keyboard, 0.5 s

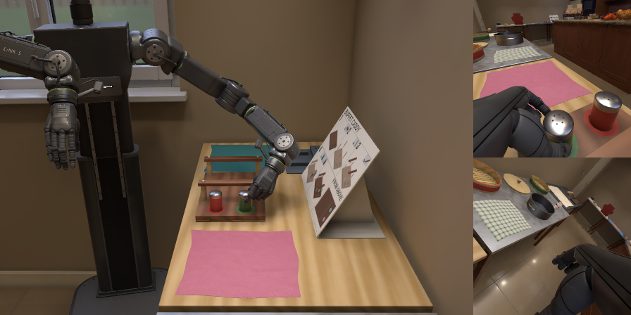R -375 372 936, 0 100 0, 18 0 -98, 81, tips 13 -10 103, 18 89 104, 3 90 105, -11 90 102, -24 88 86. L 16 638 1227, -60 79 10, 14 -2 99, 23, tips 13 -14 105, 13 -62 105, 6 -38 52, -9 -36 47, -18 -35 43. Base. Camera 700, -1 38 92, 100 2 0

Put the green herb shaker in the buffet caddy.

L> z11 thumb 0 11 1 index 0 -11 1 middle 0 1 5 ring -1 -1 1 little 0 1 3
